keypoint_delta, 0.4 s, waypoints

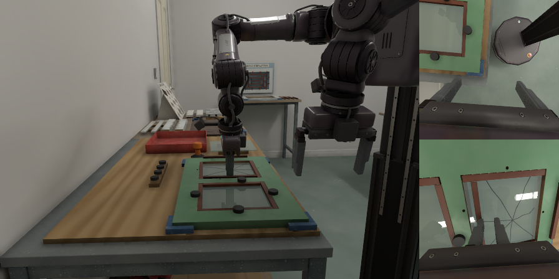R 54 283 807, 0 98 19, -2 -19 98, 20. L 230 187 527, 0 98 20, 100 0 2, 110. Camera 330, 0 23 97, 100 2 0

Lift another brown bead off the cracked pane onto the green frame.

R499492505500499489501505481 L499500502500500499500500499
